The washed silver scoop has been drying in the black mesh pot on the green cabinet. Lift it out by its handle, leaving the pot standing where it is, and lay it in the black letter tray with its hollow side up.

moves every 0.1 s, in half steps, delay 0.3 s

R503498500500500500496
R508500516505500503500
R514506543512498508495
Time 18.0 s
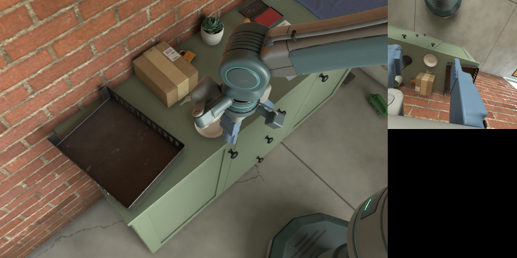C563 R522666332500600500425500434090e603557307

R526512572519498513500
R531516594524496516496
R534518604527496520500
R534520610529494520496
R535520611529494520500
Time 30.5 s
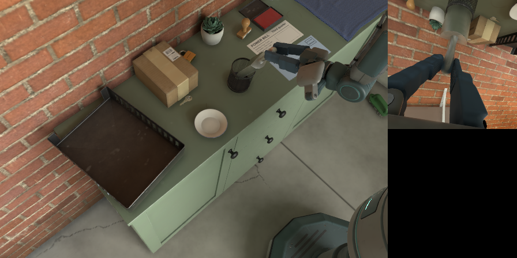C563 R554699415423528558440499420021e611587366

R503500495503500500500
R505502496504500502500
R505502496
R505502496503500500500
R503500497503502500500
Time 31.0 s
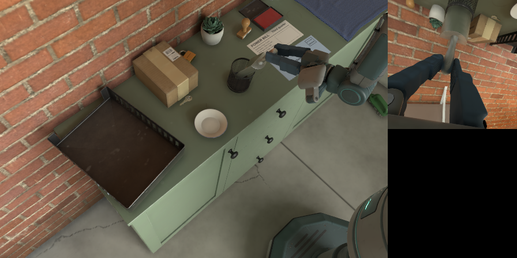C563 R555700415422524558440499420021e610589368

R503502497503502500500
R502502496503500500500
R505502496504500502500
R505500496
R503500497503500500500
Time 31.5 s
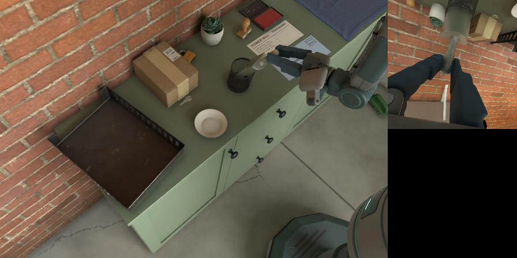C563 R556700414422522559440499420021e610591369

R502502496503500500500
hold
hold
R502500499502500499500
hold
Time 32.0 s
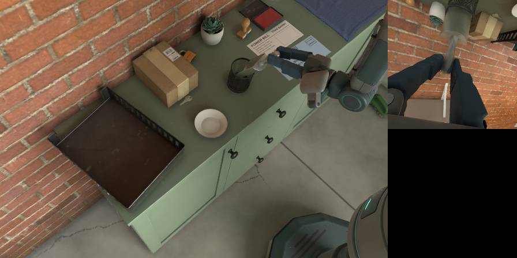C563 R557701414421519559440499420021e610594371

hold
hold
hold
hold
hold
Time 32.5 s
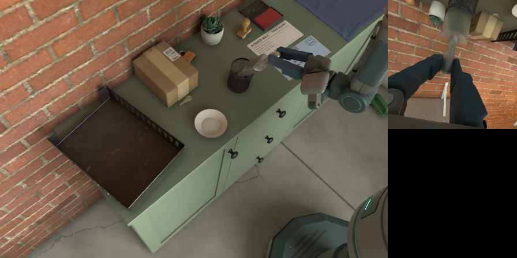C563 R557701413421518559440499420021e610594372

R500500500
hold
hold
hold
hold
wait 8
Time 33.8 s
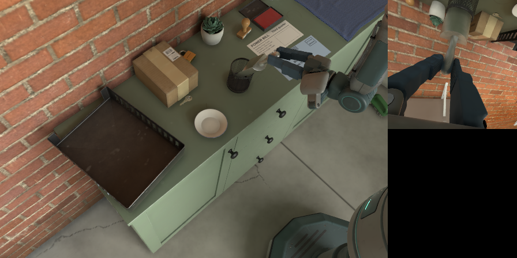C563 R557701414421518559440499420021e610595372

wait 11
R500500500
hold
hold
R500500497
hold
hold
hold
hold
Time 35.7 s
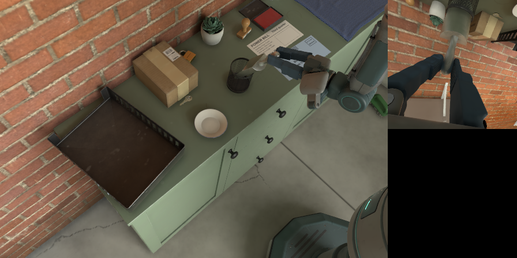C563 R556701414421518559440499420021e610595372

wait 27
R502502499
hold
R502500499
hold
hold
hold
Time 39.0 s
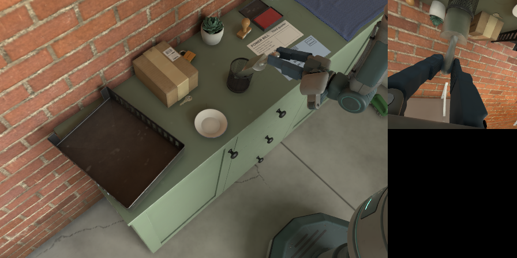C563 R557701414421517559440499420021e610595372

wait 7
R500502497500502500500
hold
R500500497
hold
hold
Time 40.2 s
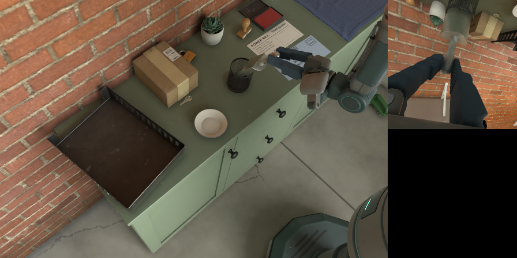C563 R557701414421517559440499420021e610595372

hold
hold
R500500497
R502500499502500499500
hold
R502500499
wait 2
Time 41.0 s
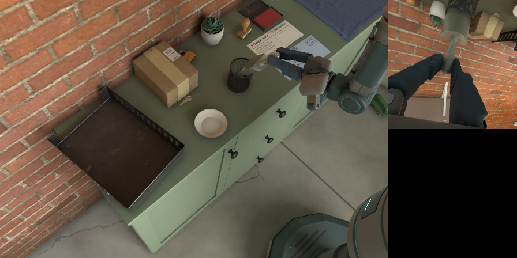C563 R557701413421517560440500420021e609595372

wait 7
R500500497
R500500497500500500500
hold
R502500499
hold
hold
R500500497
hold
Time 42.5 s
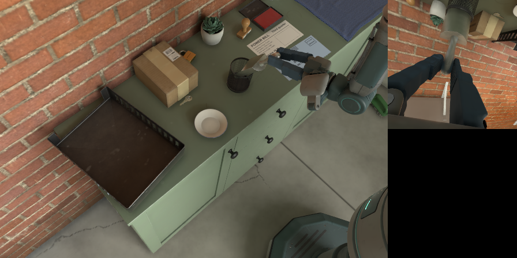C563 R557702413421516560440499420021e610596372

hold
hold
hold
hold
R500502497
hold
R500500497
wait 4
R500502497
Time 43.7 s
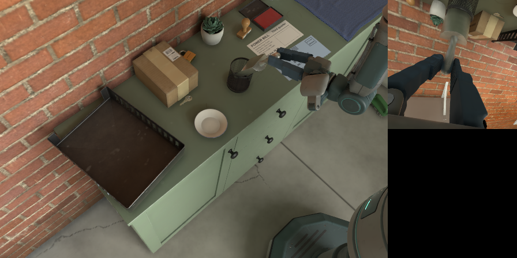C563 R557702413421516559440499420021e610596372

hold
hold
R502500499
hold
R500500497502500499500
R500500497
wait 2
